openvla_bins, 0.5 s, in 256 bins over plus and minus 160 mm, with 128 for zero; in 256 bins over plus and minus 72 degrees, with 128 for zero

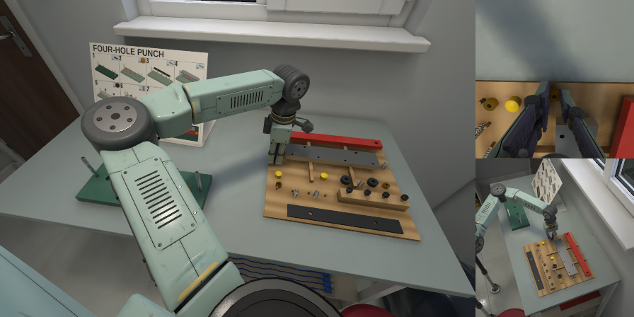R 119 -7 658, 0 69 73, 16 -72 68, 15. Base. Camera 505, 0 -69 -73

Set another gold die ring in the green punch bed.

76 110 85 128 128 128 20 128 128 128
